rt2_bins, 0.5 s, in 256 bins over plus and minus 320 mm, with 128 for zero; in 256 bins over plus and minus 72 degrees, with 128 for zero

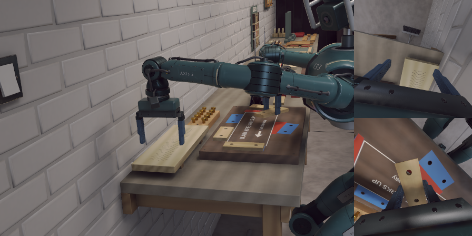R 283 -92 87, 0 -1 -100, -77 64 0, 49. L 546 407 126, 0 -1 -100, 100 0 0, 110. Base. Camera 114 1540 523, 31 -91 -27, -95 -30 -6

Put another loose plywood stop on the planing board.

0 108 159 123 128 128 173 167 128 128 128 128 128 128 0 128 128 128
